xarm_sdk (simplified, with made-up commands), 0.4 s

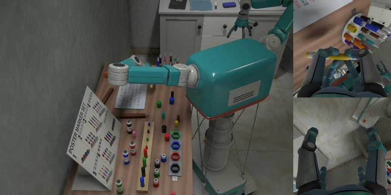R 341 -320 225, 0 0 -100, 31 95 0, 126, tips 0 -73 123, 72 0 123, 0 72 123, -72 0 123. L 357 286 116, 17 -66 -73, 98 1 21, 20, tips 0 17 122, 17 0 122, 0 -16 122, -16 0 122. Base. Camera -950 879 1259, 68 -28 -68, -41 -91 -4
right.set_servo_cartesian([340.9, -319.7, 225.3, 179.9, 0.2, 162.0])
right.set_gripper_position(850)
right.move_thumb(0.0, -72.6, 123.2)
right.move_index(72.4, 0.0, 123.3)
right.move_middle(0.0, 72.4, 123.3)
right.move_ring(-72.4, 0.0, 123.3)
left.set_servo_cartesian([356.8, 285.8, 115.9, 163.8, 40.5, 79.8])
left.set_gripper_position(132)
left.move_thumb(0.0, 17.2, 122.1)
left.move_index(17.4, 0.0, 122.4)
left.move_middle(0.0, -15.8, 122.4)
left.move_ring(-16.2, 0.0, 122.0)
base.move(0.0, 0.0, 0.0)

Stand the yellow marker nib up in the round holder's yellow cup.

right.set_servo_cartesian([341.3, -319.7, 225.2, 179.9, 0.2, 162.0])
left.set_servo_cartesian([381.7, 247.9, 135.3, 140.5, 50.6, 50.6])
left.set_gripper_position(33)
left.move_thumb(0.0, 7.9, 117.7)
left.move_index(3.0, 0.0, 115.2)
left.move_middle(0.0, -1.6, 114.5)
left.move_ring(-3.1, 0.0, 115.9)
base.move(0.2, 0.0, 0.0)
